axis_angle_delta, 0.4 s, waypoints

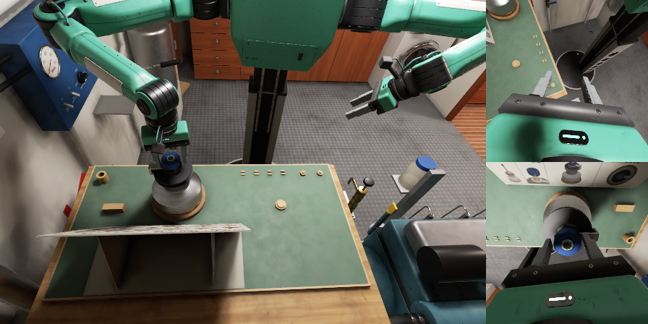R 505 -282 1109, 0 0 -100, 33 -94 0, 62. L 305 237 1196, -25 -60 -76, -92 38 1, 59. Base. Camera 980 -78 1685, -65 0 -76, -7 100 6

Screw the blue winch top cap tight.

right position: 0.3 0.0 0.0; rotation: -0.06 -0.03 -1.00 0.2; gripper: 4.3
left position: 0.0 0.0 0.0
base: 0.0 0.1 0.0
